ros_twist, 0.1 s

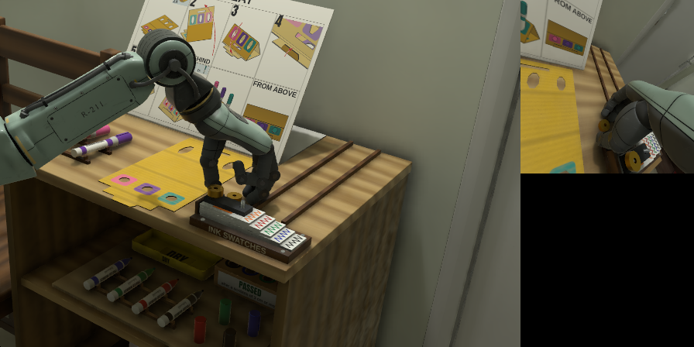R 574 -164 20, 0 0 -100, 90 -43 0, 33, tips 19 30 148, 31 82 150, 8 82 150, -13 48 79. Camera -122 -898 537, 65 63 -43, 73 -68 9

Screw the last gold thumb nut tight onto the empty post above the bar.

twist: {linear: {x: 0.000, y: 0.000, z: 0.000}, angular: {x: 0.00, y: 0.00, z: 0.00}}
gripper: {position: 0.033}
thumb: {thumb_x: 0.000, thumb_y: 0.000, thumb_z: 0.000}
index: {index_x: 0.001, index_y: -0.014, index_z: 0.002}
middle: {middle_x: 0.008, middle_y: -0.012, middle_z: 0.004}
ring: {ring_x: 0.000, ring_y: 0.000, ring_z: 0.000}
